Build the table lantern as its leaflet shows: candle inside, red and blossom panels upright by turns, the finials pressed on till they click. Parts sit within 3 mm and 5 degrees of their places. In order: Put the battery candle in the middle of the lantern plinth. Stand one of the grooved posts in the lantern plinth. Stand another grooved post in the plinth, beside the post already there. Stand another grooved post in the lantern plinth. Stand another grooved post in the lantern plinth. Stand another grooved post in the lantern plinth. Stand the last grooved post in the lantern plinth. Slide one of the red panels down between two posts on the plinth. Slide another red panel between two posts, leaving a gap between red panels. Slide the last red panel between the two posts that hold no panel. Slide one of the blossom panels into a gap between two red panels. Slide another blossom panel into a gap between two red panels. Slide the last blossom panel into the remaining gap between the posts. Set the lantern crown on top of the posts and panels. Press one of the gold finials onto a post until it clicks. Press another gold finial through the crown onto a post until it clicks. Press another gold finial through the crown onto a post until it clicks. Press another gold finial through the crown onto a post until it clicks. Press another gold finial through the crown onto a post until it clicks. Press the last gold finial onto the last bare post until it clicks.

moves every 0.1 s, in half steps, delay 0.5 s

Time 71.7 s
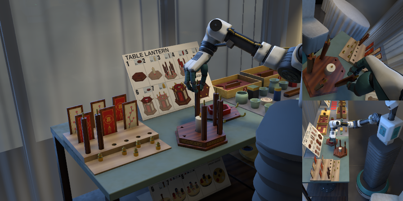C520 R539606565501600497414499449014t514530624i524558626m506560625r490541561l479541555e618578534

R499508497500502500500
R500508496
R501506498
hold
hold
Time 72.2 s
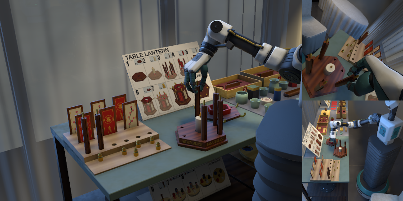C520 R539607565501600498412500453014t514530624i524558626m506560625r490541561l479541555e619579533

hold
R499502497
R499510497498500499500
R499516497
R499512497
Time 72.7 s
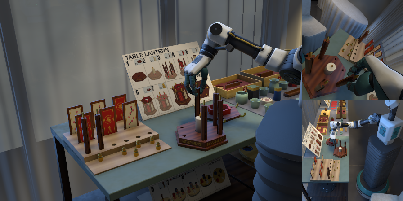C520 R539609565501600498412500453014t514530624i524558626m506560625r490541561l479541555e619579533

R500506496
hold
hold
hold
Rt501504499
Rt500501500i500499500m500499500
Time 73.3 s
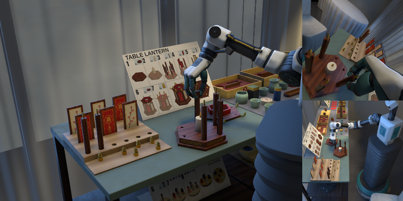C520 R538612565502600497411500453014t514530624i524558626m506560625r490541561l479541555e618581532

Rt500499500i500501500m500501500
Rt500497500i500503500m500504500
Rt500495500i500505500m500506500
Rt501493500i500512499m500508500r500500502l500500502
Rt501497500i500509499r500499503l500499503
Rl500498503
Rr500499503l501499502
Rt501501500r500500502
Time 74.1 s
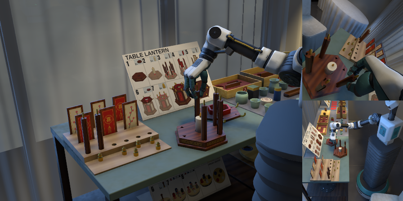C520 R538612565502600497411500453022t513526624i524562626m506564625r490541561l479541555e618581532

R501492498r500500502l500500501
R501476498i500499500l500500501
R501456498
R499440497
R496434495
R478432486500502500500
